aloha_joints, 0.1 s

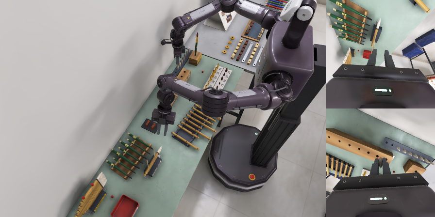R joints 95 24 -115 64 -69 20 119, 591 -170 950, -5 10 -99, 23 -97 -11, 10. L joints 110 36 -130 82 -84 1 44, 538 377 1013, -2 45 -89, -100 -4 0, 22. Torso joints 800. Base. Camera 331 986 2220, 17 -52 -84, -96 -27 -3
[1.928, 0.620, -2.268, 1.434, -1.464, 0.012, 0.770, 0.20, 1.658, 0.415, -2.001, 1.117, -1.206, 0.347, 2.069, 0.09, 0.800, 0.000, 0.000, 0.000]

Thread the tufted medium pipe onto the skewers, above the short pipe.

[1.971, 0.445, -2.355, 1.462, -1.465, 0.245, 1.133, 0.20, 1.690, 0.437, -1.962, 1.156, -1.232, 0.427, 2.044, 0.00, 0.799, 0.000, 0.000, 0.000]
